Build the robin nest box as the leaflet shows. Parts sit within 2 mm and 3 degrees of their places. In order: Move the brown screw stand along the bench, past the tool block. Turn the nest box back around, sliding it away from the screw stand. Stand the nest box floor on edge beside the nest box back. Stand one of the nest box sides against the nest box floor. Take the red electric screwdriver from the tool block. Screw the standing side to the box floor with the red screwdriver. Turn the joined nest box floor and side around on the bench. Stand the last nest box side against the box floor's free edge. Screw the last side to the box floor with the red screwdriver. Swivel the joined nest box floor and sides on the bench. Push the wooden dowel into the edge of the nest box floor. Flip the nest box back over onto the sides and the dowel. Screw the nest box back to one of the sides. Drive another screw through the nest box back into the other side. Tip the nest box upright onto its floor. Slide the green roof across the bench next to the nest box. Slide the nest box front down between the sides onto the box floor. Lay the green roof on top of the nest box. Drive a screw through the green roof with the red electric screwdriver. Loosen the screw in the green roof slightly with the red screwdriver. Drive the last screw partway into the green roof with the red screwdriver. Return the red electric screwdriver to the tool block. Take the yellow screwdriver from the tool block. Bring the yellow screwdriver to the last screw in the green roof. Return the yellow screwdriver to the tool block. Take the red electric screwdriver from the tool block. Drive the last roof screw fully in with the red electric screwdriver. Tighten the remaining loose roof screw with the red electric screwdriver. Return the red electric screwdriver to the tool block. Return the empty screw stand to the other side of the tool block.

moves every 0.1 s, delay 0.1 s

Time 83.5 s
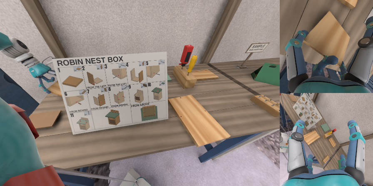C543 R613455246448546572583507556126t500427623i572500623m500572623r428500623e625487167 L379584362539592499592461496067t500598605i563500623m500517579r436500624e376488310 E535542

L504493496501483489500e487503483
L505493497502484489500e487503481
L505494498502484490500e488504480
L506494499502484490500e488506478
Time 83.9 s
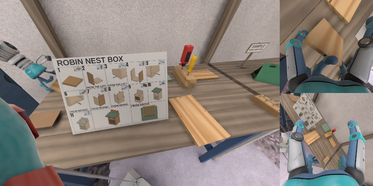C543 R613455246448546572583507556126t500427623i572500623m500572623r428500623e625487167 L382582361552585511583447518067t500598605i563500623m500517579r436500624e371489302 E535542

L506494500503484490500e489504479
L506494500503485492500e490501481
L507493501502488496500e491497486
L509493502499491501500e493493491
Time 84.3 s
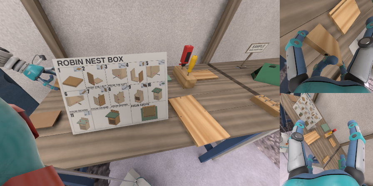C543 R613455246448546572583507556126t500427623i572500623m500572623r428500623e625488167 L384579361556579526572438532067t500598605i563500623m500517579r436500624e366490294 E535542

L511492505496494507500e497484502
L512492507493497512500e503476515
L513492507492499515500e507474521
L513492507491499516500e511475525
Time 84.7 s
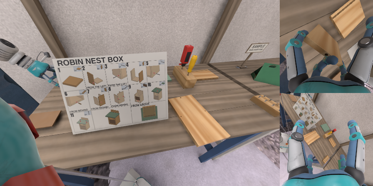C543 R613455246448546572583507556126t500427623i572500623m500572623r428500623e625487167 L388577363544587523577450541067t500598605i563500623m500517579r436500624e366484296 E535542

L512492506490499517500e514478526
L512492506490500517500
L513492507490500517500
L513491508491499517500
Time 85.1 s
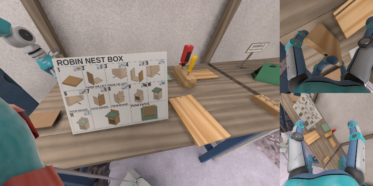C543 R613454246448546572583507556126t500427623i572500623m500572623r428500623e625487167 L394574366518598509587480546067t500598605i563500623m500517579r436500624e373473309 E535542

L512488507491499516500
L511484506492500515500
L509481505494500512500
L506480503495500509500
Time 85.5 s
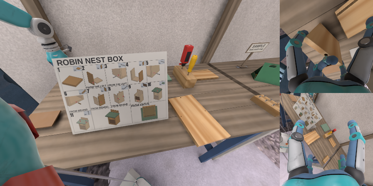C543 R613454246448546572583507556126t500427623i572500623m500572623r428500623e625487167 L398569369498600499588502547067t500598605i563500623m500517579r436500624e377474314 E535542

L503483502497500505500
L501487501499500502500
L500492500
L500496499
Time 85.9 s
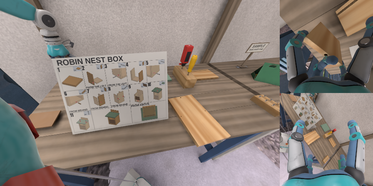C543 R613454246448546572583507556126t500427623i572500623m500572623r428500623e625487167 L399563370491599495588510547067t500598605i563500623m500517579r436500624e379472316 E535542

hold
hold
L504494500500501500500
L508488500500502500500
L514479502500504500500
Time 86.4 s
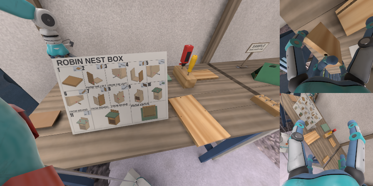C543 R613454246448546572583507556126t500427623i572500623m500572623r428500623e625487167 L401562370491599495588510546067t500598605i563500623m500517579r436500624e379471316 E535542

L519472502500505500500
L525464502500507500500
L529460501500508500500
L530456501500509500500
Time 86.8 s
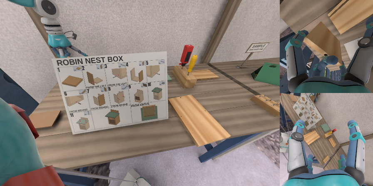C543 R613454246448546572583507556126t500427623i572500623m500572623r428500623e625487167 L410549370491599496592510538067t500598605i563500623m500517579r436500624e380465316 E535542

L530456500500509500500
L530455500500509500500
L530456498499509500500
L530456497499509500500
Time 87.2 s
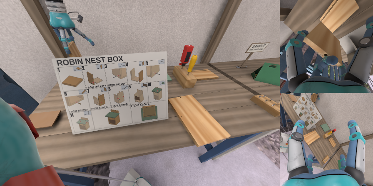C543 R613454246448546572583507556126t500427623i572500623m500572623r428500623e625487167 L421533371490599498596510527067t500598605i563500623m500517579r436500624e382462317 E535542

L530456497500509500500
L530456496500508500500
L530456495500508499500e514496512
L531458493500509499500
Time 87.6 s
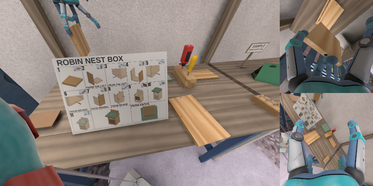C543 R613454246448546572583507556126t500427623i572500623m500572623r428500623e625487167 L436513369490599499599510513067t500598605i563500623m500517579r436500624e388461322 E535542

L532462492500509500500
L529469492500508500500
L525475493500506500500e517494511
L519484494500504500500e514491508
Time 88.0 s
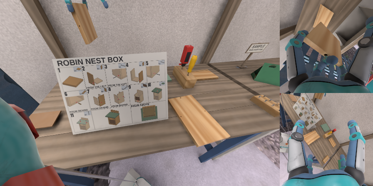C543 R613455246448546572583507556126t500427623i572500623m500572623r428500623e625488167 L449498366490600500600510500067t500598605i563500623m500517579r436500624e395460328 E535542

L513491495500503500500e509494505
L506496497e504497502
hold
hold
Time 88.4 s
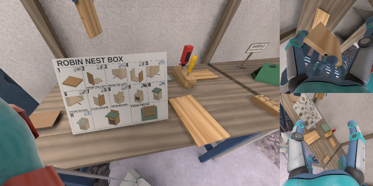C543 R613455246448546572583507556126t500427623i572500623m500572623r428500623e625487167 L454495365490599500599510497067t500598605i563500623m500517579r436500624e398458329 E535542

hold
hold
B500500495
B499500485
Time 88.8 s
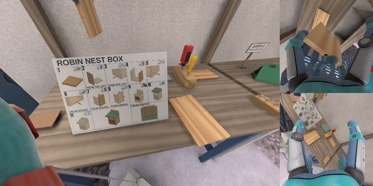C543 R613455246448546572583507556126t500427623i572500623m500572623r428500623e625487167 L454495365490599500599510497067t500598605i563500623m500517579r436500624e398458329 E535542

B498500473
R499498497 L500498498 B497499462
L501498498 B496498453
R500499498 B495497444
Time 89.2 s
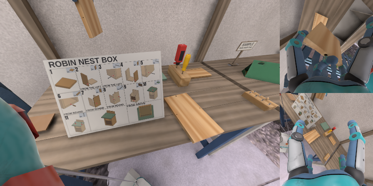C543 R613454246448546572583507556126t500427623i572500623m500572623r428500623e624487165 L454495365490599500599510497067t500598605i563500623m500517579r436500624e400458331 E535542

B495496435
L501499500 B495495427
R500499499 B494493422
L501498500 B494491418
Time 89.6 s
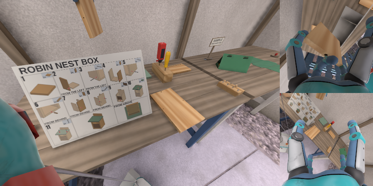C543 R613454245448546572583507556126t500427623i572500623m500572623r428500623e625487167 L454495365490599500599510497067t500598605i563500623m500517579r436500624e398458330 E535542

B493489413
R501499500 B493487413
B492484414
R500499499 B492482417
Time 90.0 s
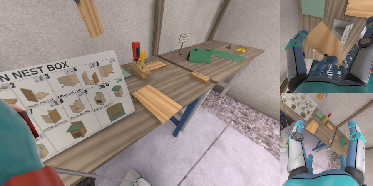C543 R613455245448546572583507556126t500427623i572500623m500572623r428500623e625487167 L454495365490599500599510497067t500598605i563500623m500517579r436500624e398458330 E535542

B492480422
B492478426
B492475434
B492473442
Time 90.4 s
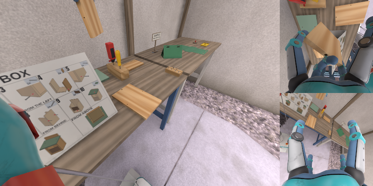C543 R613455245448546572583507556126t500427623i572500623m500572623r428500623e624488164 L454495365490599500599510497067t500598605i563500623m500517579r436500624e401458332 E535542

L499499499 B493471452
R499499501 B494470461
R500499501 B495468473
L499498500 B496467484
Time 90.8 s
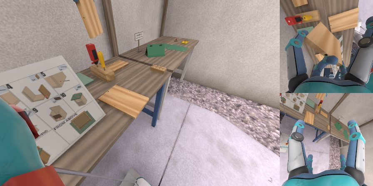C543 R613455245448546572583507556126t500427623i572500623m500572623r428500623e625488167 L454495364490599500599510497067t500598605i563500623m500517579r436500624e398458330 E535542

B500467490
B510466493
R501499499 L501499499 B523466506
B535467521
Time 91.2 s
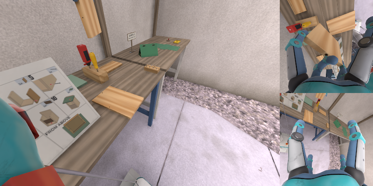C543 R613454245448546572583506556126t500427623i572500623m500572623r428500623e626488168 L454495364490600501599510497067t500598605i563500623m500517579r436500624e399458331 E535542

R503501509 L502502506 B544468523
B553469523
B561470523
B566471522
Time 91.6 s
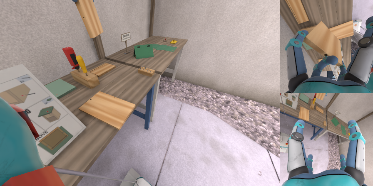C543 R613454246448546572583507556126t500427623i572500623m500572623r428500623e628487170 L454495364490600500599510497067t500598605i563500623m500517579r436500624e400458332 E535542

L501499502 B568472522
B568474522
B566475522
B562476522
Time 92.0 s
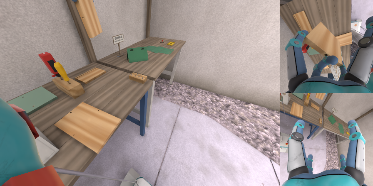C543 R613455246448546572583507556126t500427623i572500623m500572623r428500623e625487167 L454495364490599500599510497067t500598605i563500623m500517579r436500624e397458328 E535542

B556476523
B547477523
B536477523
B525478523
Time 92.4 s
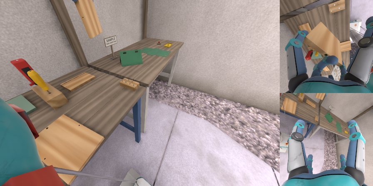C543 R613455246448546572583507556126t500427623i572500623m500572623r428500623e625487168 L454495364490599500599510497067t500598605i563500623m500517579r436500624e398458329 E535542

B514478524
B505478528
B501478528
B501480524
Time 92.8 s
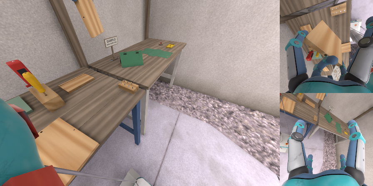C543 R613455246448546572583507556126t500427623i572500623m500572623r428500623e625487168 L453495364490599500599510497067t500598605i563500623m500517579r436500624e397458328 E535542

R500499500 L501499500 B501481532
B501481547
L498499500 B500483554
L498499500 B500485560
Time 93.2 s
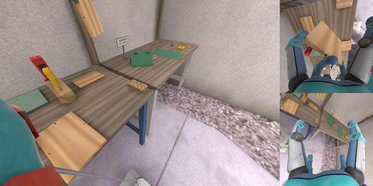C543 R613455246448546572583507556126t500427623i572500623m500572623r428500623e626487170 L453495364490599500599510497067t500598605i563500623m500517579r436500624e395458327 E535542

R500499500 B500486566
B501488573
R500499501 L499499500 B500490578
B500492582
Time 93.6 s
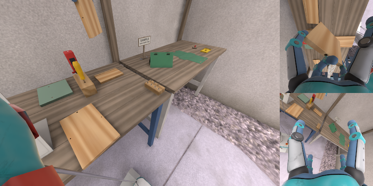C543 R613455246448546572583507556126t500427623i572500623m500572623r428500623e627487172 L453495364490599500599510497067t500598605i563500623m500517579r436500624e394458326 E535542

B500494580
B500497577
B500499577
B500501573
